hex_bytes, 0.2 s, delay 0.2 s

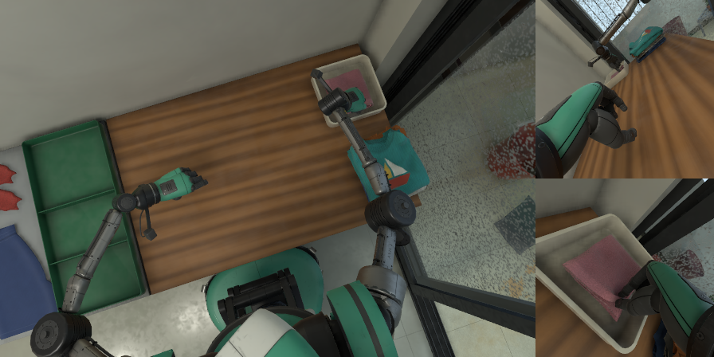R 253 1131 428, -3 100 -4, 84 4 54, 0, tips 15 36 126, 16 53 126, 7 44 65, -10 42 57, -22 41 52. L -207 1070 155, 35 91 21, -85 41 -34, 21, tips 15 -21 125, 15 -72 125, 6 -43 75, -10 -40 66, -22 -39 60. Base. Camera 1164, 0 99 17, 100 0 0

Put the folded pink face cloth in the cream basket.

7FE8057F183181F7FDFE7800800800800800800800800800800800800800800800800800800800800800C5B800800800800800800800800800800800800800800800800800800
